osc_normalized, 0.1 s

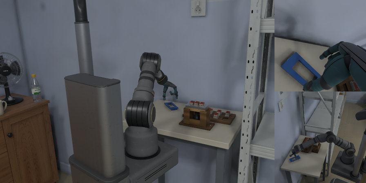R 573 240 60, 0 0 -100, 84 -55 0, 43, tips 13 1 105, 13 77 105, 6 37 62. Base. Camera -632 -666 545, 69 67 -28, 69 -72 -4

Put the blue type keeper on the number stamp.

[-0.001, 0.000, -0.043, 0.000, 0.000, 0.000, -0.07, 0.000, 0.000, 0.000, 0.000, 0.000, 0.000, 0.000, 0.000, 0.000, 0.000, 0.000, 0.000]
